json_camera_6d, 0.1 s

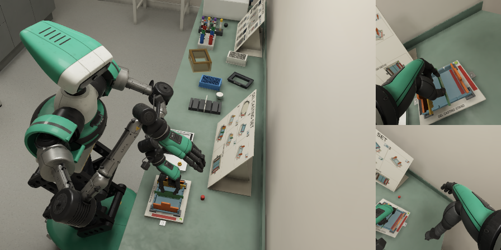R -27 114 1068, -6 71 70, 98 16 -8, 96, tips 15 -24 116, 21 118 117, 4 119 118, -13 119 114, -28 115 94. L -77 271 1375, -12 87 48, -98 -18 8, 21, tips 14 -21 125, 15 -71 125, 6 -43 68, -10 -41 60, -21 -40 55. Base. Camera 2031, 6 -71 -70
{"right": {"position": [-0.027, 0.114, 1.068], "rotation": [0.162, -0.685, 0.711, 0.985, 0.155, -0.075], "gripper": 0.096, "thumb": [0.015, -0.024, 0.116], "index": [0.021, 0.118, 0.117], "middle": [0.004, 0.119, 0.118], "ring": [-0.013, 0.119, 0.114], "little": [-0.028, 0.115, 0.094]}, "left": {"position": [-0.077, 0.271, 1.375], "rotation": [-0.160, 0.464, -0.871, -0.980, -0.179, 0.084], "gripper": 0.021, "thumb": [0.014, -0.021, 0.125], "index": [0.015, -0.071, 0.125], "middle": [0.006, -0.043, 0.068], "ring": [-0.010, -0.041, 0.060], "little": [-0.021, -0.040, 0.055]}, "base": [0.000, 0.000, 0.000]}

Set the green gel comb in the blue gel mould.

{"right": {"position": [-0.027, 0.114, 1.068], "rotation": [0.162, -0.684, 0.711, 0.985, 0.156, -0.075], "gripper": 0.096, "thumb": [0.015, -0.024, 0.116], "index": [0.021, 0.119, 0.116], "middle": [0.004, 0.119, 0.118], "ring": [-0.013, 0.120, 0.114], "little": [-0.028, 0.115, 0.094]}, "left": {"position": [-0.077, 0.272, 1.376], "rotation": [-0.160, 0.464, -0.871, -0.980, -0.179, 0.085], "gripper": 0.006, "thumb": [0.014, -0.026, 0.124], "index": [0.015, -0.066, 0.124], "middle": [0.006, -0.043, 0.068], "ring": [-0.010, -0.041, 0.061], "little": [-0.021, -0.040, 0.055]}, "base": [0.000, 0.000, 0.000]}
